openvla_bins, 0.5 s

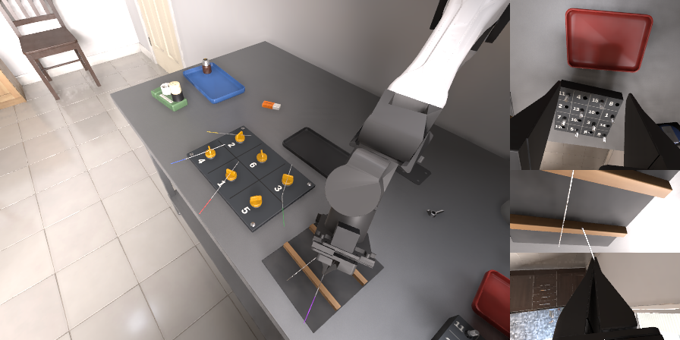R 122 168 424, -27 93 24, 90 33 -30, 0. L 436 174 317, -3 64 76, 59 63 -51, 75. Camera 496, -1 -66 -75

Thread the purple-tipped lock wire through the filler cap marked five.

100 114 145 131 86 74 0 128 128 128 128 128 128 255
